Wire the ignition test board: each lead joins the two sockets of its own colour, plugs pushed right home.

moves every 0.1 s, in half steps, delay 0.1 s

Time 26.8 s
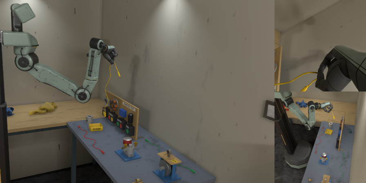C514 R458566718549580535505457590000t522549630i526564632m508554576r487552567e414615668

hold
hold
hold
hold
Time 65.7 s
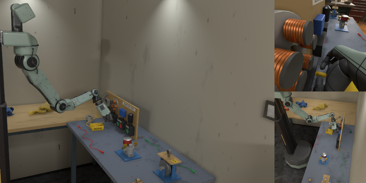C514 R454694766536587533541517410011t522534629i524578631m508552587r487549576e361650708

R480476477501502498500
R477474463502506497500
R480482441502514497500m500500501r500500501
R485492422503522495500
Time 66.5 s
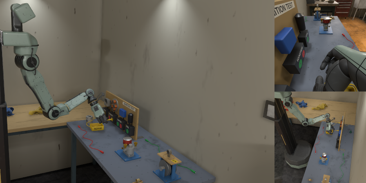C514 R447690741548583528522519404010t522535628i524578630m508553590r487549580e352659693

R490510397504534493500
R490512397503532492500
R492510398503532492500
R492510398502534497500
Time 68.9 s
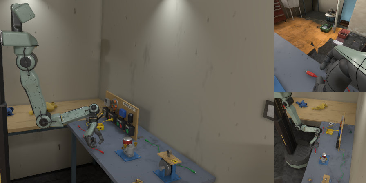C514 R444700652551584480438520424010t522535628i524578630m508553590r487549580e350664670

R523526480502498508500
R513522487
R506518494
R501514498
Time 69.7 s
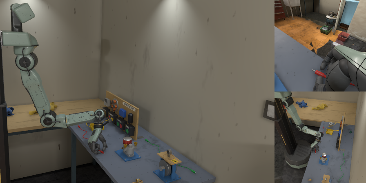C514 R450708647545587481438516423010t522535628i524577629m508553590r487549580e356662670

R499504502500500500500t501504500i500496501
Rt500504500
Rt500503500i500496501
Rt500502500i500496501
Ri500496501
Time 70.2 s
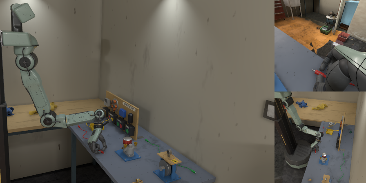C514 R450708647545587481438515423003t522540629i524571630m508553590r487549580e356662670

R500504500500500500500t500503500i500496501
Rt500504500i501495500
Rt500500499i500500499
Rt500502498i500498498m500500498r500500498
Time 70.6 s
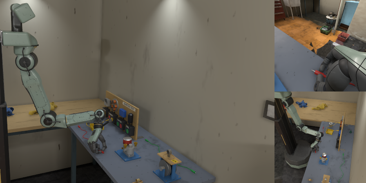C514 R450708647545587481438515423000t522541629i525567631m508553590r487549580e356662670

Rt501504497i501496497m500499496r500500496
Rt501505498
R500500500t501505498i501495498m500500496r500500496
R500496500m500500496r500500497
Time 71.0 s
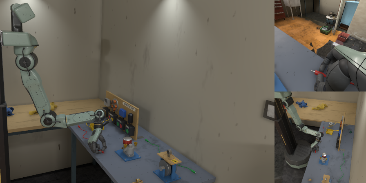C514 R450708647545587481438515423000t522542628i525567630m508552586r487549576e356662670

R500488500t500504499i500496498m500500496r500500497
R500476500t500502500i500498499m500500496r500501497
R500466500r500501497
R500468500m500501498r500501498
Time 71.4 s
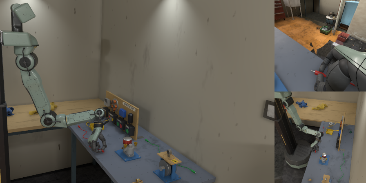C514 R450705647545587481438515423000t522542628i525567630m508552581r487549572e356662670

R500478500m500501500r500501500
R500490500r500500501
hold
hold
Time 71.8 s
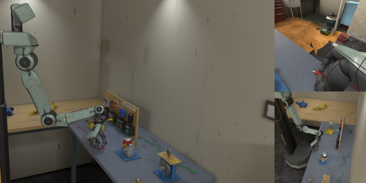C514 R450700647545587481438515423000t522542628i525567630m508553580r487550571e357662670

R501498513500494500500t501503499i501497499m500500501
R504494527499488497500i501496498m500500499r500501499
R506490545499480494500t501504499m500500497r500501497
R507488560500472493500i501495498
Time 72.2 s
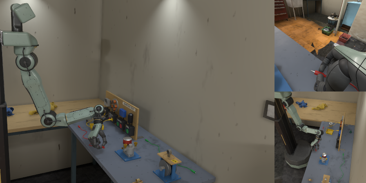C514 R450700650547587483441516421000t522542628i525567631m508553580r487550571e356663670

R509486569501468491500m500501498r500501498
R509484573501466491500t501505498i501494497m500501498
R509484576499464490500
R512484575499464490500t501506497r500500499
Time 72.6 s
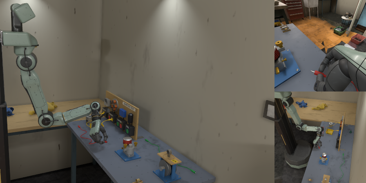C514 R452697665554584495462519409000t522542629i525567631m508554577r487552568e350664672

R510486574501466491500t501507497i501493496
R511488573502466494500t501508496i501492495
R511492573500464500500t501509496i501491495
R513496574498466503500t502510495i502490494
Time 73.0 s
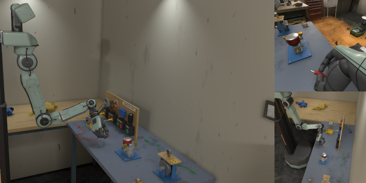C514 R455693683559580510489520403000t522542629i525567631m508554576r487552567e346665674

R514498572497466508500t502509496i502491495
R515500571497466512500t501506498i501494497
R514502572497466512500t501507497i501493496
R516504573497466512500t501506498i501494497
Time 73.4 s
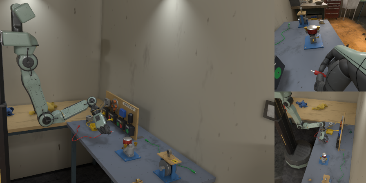C514 R458693700550584522514517402000t523542629i525567631m508554576r487552567e349664677

R516504573496466514500t501505498
R515502571496468514500t501506497i501493496
R517502567497472512500t501507497
R520502559498476511500t501508496i501492495
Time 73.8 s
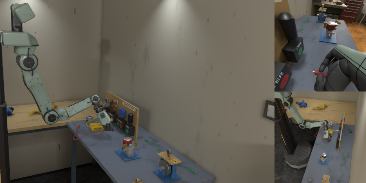C514 R461694716534589529536516408000t522542629i525567631m508554576r487552567e355661683

R523500544498482506500t501509496i502491494
R525500531501490503500t501510495i502490493
R521500519t502509496i502491495
R515500510t502508497i502492496
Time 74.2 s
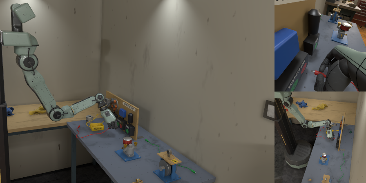C514 R465695727525591532547517414000t522542629i525567631m508554576r487552567e362657688

Rt501507497i501493496
Rt501504498i501495497
hold
hold
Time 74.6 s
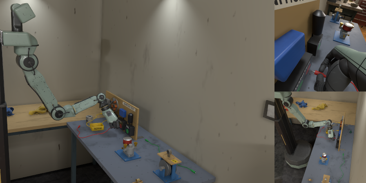C514 R467695728525591532548517414000t523542629i525567631m508554576r487552567e364656689

hold
R506500502499500502500t501505498i501494496
R509498504499502502500t501508497i501492495
R509498504499502502500
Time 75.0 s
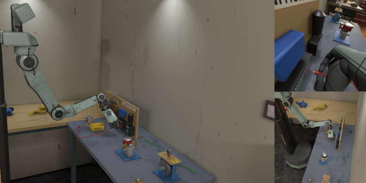C514 R468695728525592532547517414000t523542629i525567631m508554576r487552567e365656690

R509500504t501509496i501491495
R508500503
R505500503
R505500503
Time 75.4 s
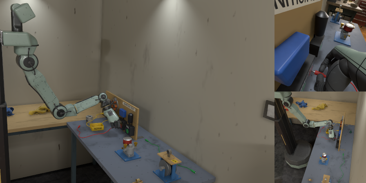C514 R470695729524592531547517413000t522542629i525567631m508554576r487552567e367655691

R505500503i502490494
hold
Rt502511495i502488493
Rt503513494i503487492
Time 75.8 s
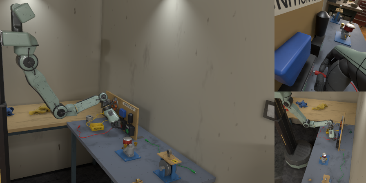C514 R470695730524592531547517413000t522542629i525567631m508554576r487552567e367654691

Rt503515493i503485491
Rt503519490i503482488
Rt504523486i502477483
Rt504522487i503478484
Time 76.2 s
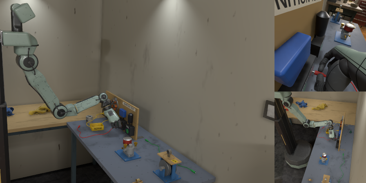C514 R470695730524592531546517413000t522543629i527567631m508554576r487552567e367654691

R503500502503500495500t504519490i503481487
R508502503506500492500
R509500504506502492500
R511502505503502495500t505521488i504479485
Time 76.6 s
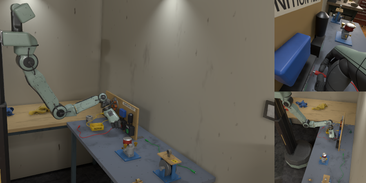C514 R471695730527590533547518414000t521543629i525567631m508554576r487552567e366655691

R510502507t505524487i505477484
R513498506501500498500t505525486i505476483
R514498507
R516498508
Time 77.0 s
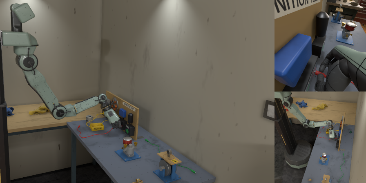C514 R472695731529589534547518413000t521543629i525567632m508554576r487552567e366655691

R518498510
R518500510
R518500510
R521500512
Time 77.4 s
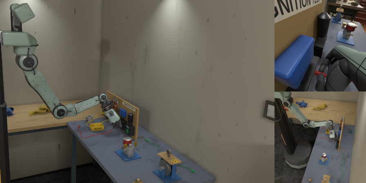C514 R473695732529589534547518413000t520543629i524567632m508554576r487552567e367654691

R524500511
R525500512
R503502499
hold
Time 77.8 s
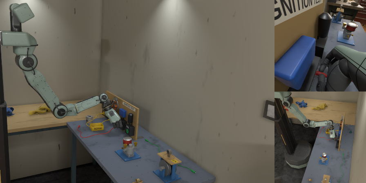C514 R474694732530589534547518413000t517544628i524567632m508554576r487552567e367654691

R502504501499500502500t507524485
R503502502
hold
hold
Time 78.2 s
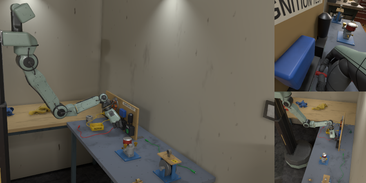C514 R474695732530589534547518413000t518544629i525567632m508554576r487552567e368654692

R501500498
R498500496
Rt507522487i505478484
Rt507523486
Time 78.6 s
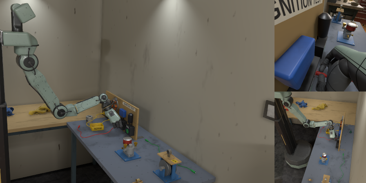C514 R474695732530589534547518413000t518544629i525567632m508554576r487552567e367654691

Rt507524485i505477482
hold
Rt505519490i504481488
R498500496t502507497i501493496
Rt500499500i500501500
hold
Rt500499500i500501500
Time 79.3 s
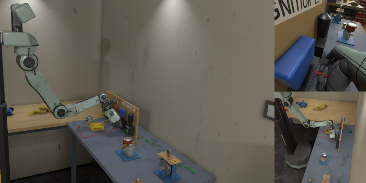C514 R473694732530589534547518413000t518543629i525567632m508554576r487552567e367654691

Rt500499500i500501500
Rt499497500i499504500
Rt501493499i499508499m500499504r500499503
Rt503490500i499509499m500499507r500499506
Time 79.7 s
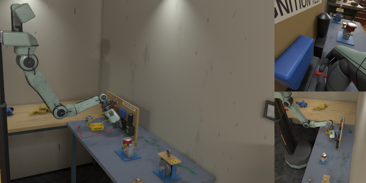C514 R473695731529589534547518413003t518540629i524570632m508554576r487552567e367654691

Rt503494500m500500507r500499506
Rt502499500i500502499m499500507r500499507
Rt501503500m499499506r500499506
R498498499m500499505r500498505
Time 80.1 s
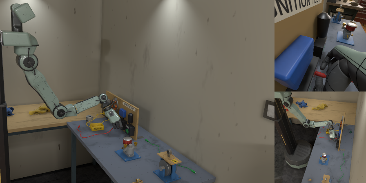C514 R473695731529589534547518413013t522533628i524578631m508553585r487550576e367655691

R495492497
R490486493
R477476487501498498500
R462470484502494497500
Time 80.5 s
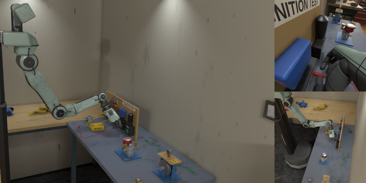C514 R471691730530589535547518414010t522535629i524577630m508552589r487548580e365656689

R443472491505484496500
R423480499509476497500
R410488505512472493500
R401492508514468493500
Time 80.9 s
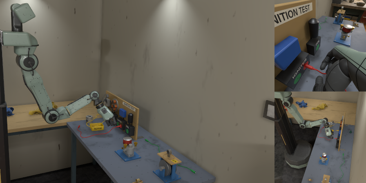C514 R457687729527586543559520422010t522535629i524577630m508552589r487548580e355661684

R398494508514466493500
R400496510513466495500
R403504512512466501500
R406512511508466506500
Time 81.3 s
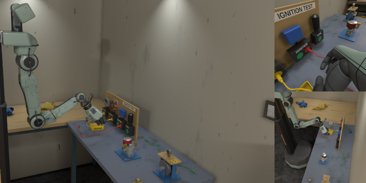C514 R435685732519580557577524441010t522535629i524577630m508552589r487548580e334667671

R410518512502466511500
R412526513498468518500
R413530514497468522500
R413530514496468524500
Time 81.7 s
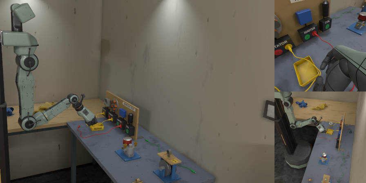C514 R414690734497580559586532461010t522535629i524577630m508552589r487548580e323667662

R416528513495468521500
R423526514495472518500
R440520510496478517500
R461514508498486511500
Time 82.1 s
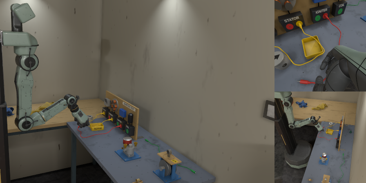C514 R395695737473580553588543479010t522535629i524577630m508552589r487548580e319667659

R483508503498492506500
hold
hold
R500504507501498496500
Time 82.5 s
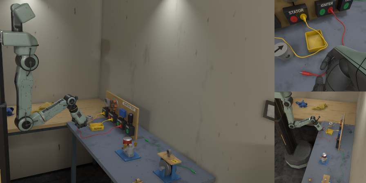C514 R391697737467580551587547483010t522535629i524577630m508552589r487548580e319667659

R499508516501494488500
R497514527501488481500
R495520533500486476500
R495522535501486474500
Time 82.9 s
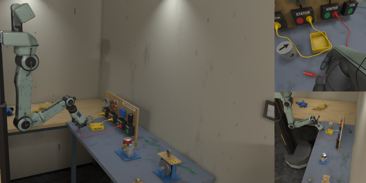C514 R391699742473583549592537489010t522535629i524577630m508552589r487548580e317667657

R497522537502486475500
R499522531502488479500
R499522523502492487500
R497522515502498494500
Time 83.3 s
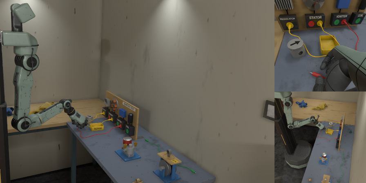C514 R391704749482586547598521498010t522535629i524577630m508552589r487548580e316667654

R498520506
R499516502
R500510500
R500506500500500500500
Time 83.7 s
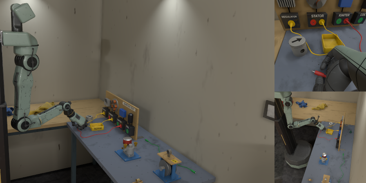C514 R391708750484586548598519499010t522535629i524577630m508552589r487548580e316667653

Ri499501501
Rr500501500
Ri499500501
Rt500504500i500497501
R498506499t500505500i500496501
Ri500496501
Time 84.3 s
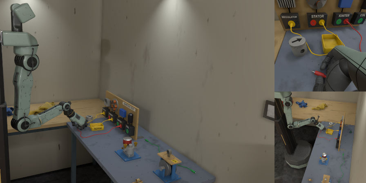C514 R391708750484587548598519499008t522536629i524576630m508552589r487549580e316667653

Ri500496501
Rt500501500i500496500
Rt500502500i500495500
Rt500503500i501495500
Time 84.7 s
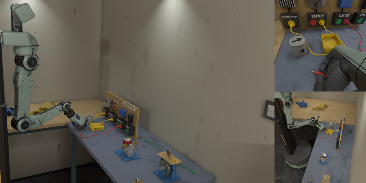C514 R391708750484587548598519499001t522541629i524570630m508552589r487549580e316667653

Rt500504500i500495500
Rt500501499i500499499
Rt501503498i501498498m500500498r500500498
Rt501504497i501496497m500500496r500500496
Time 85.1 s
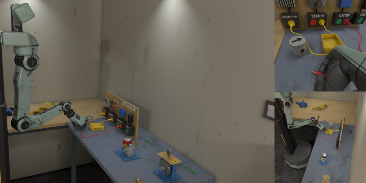C514 R391708750484587547598519499000t522542629i524567631m508552589r487549580e316667653

Rt501505497
R500500500t500506497i501494497m500500496r500500497
R500494500t500506498m500500496r500500497
R500480500m500500496r500500497
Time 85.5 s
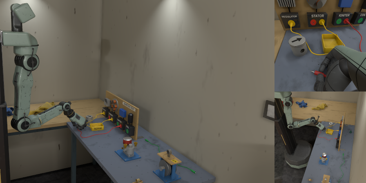C514 R391708750484587547598519499000t523542628i525567631m508552585r487549576e316667653

R500466500t500504499i500496498m500500496r500500497
R500466500t500502499i500497498m500500497r500501497
R500476500m500501498
R499486502m500501500
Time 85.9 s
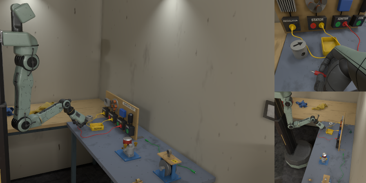C514 R391702750484586548598519498000t522542628i525567631m508552579r487549571e317667654

Rm500500501
R500500500
hold
R501498498t501503499i501496498m500500501r500500501
R506490499499504497500t501504499i501495498m500501499r500501500
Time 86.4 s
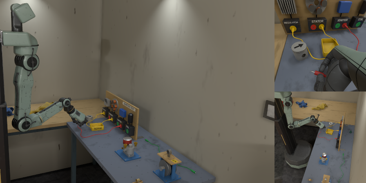C514 R391700750484586548598519499000t522542628i525567631m508553580r487550570e317667654

R513476499498508496500m500501498r500501498
R523456498497514493500m500501497
R530440498498520492500t500505498i501495497r500501498
R536426497498526489500m500500498
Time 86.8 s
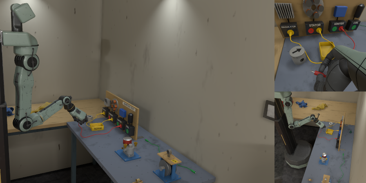C514 R395693750491587548598515490000t522542629i525567631m508554577r487551569e320667658

R541418496496528488500t501506497i501494496
R544418499496530488500t501507497i501493496r500500499
R545420501495530487500t501508496i502492495
R549434509495530487500t501509496i502491495
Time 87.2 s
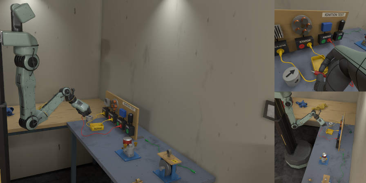C514 R404678749507588546596507471000t522542629i525567631m508554576r487552568e326667665

R556450521495530487500t501510495i502490494
R563472535491530484500t501509496i501491495
R566492545490532486500t501510496i501490494
R566512549492532487500i502490494
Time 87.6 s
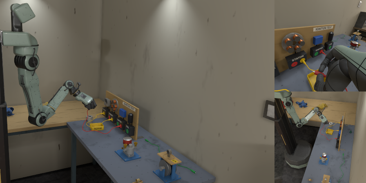C514 R417666753527588538587496450000t522542629i525567631m508554576r487552567e335666681

R559526549491532489500
R546540543493532493500t501510495
R536550536495530497500
R525558531497530501500
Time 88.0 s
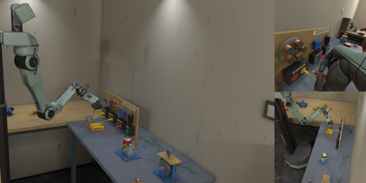C514 R430672763541588524571486431000t522542629i525567631m508554576r487552567e344660698

R518562527499528502500
R517560526498526503500
R518556524498522503500
R522548522499518502500
